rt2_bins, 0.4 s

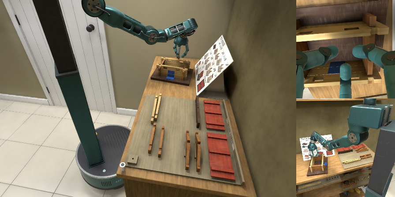R 623 21 149, 4 3 -100, 22 -98 -2, 26, tips 0 -22 152, 18 11 152, -18 10 152. Base. Camera -66 -976 704, 32 72 -62, 91 -41 0

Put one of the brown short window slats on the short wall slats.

0 118 40 136 126 114 72 208 128 128 128 128 128 128 128 128 128 128 128 128
